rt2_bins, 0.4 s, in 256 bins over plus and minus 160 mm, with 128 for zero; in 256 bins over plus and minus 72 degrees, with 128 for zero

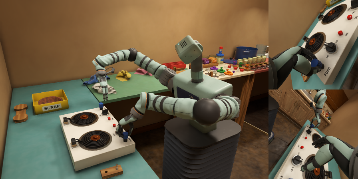R 527 -264 184, 0 1 -100, 25 97 1, 70, tips 12 -2 105, 20 81 106, 6 80 105. L 533 34 101, -1 0 -100, -96 29 1, 19, tips 13 -23 104, 21 -55 105, 5 -55 105. Base. Camera 872 780 663, -42 -82 -37, -89 45 1

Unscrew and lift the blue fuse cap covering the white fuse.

0 128 127 128 128 128 128 32 128 128 128 128 128 128 128 128 128 128 127 128 128 128 211 240 127 133 131 128 124 130 128 125 130 128 128 128
